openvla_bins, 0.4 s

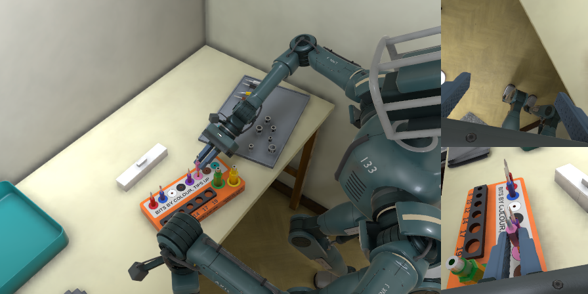R -63 52 1240, -65 76 1, -66 -57 49, 13. L -68 284 824, 0 66 76, -13 -75 65, 110. Base. Camera 1060, 1 -66 -76

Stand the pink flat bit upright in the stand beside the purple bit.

128 132 133 128 128 128 1 128 128 128 128 128 128 255 128 128 128
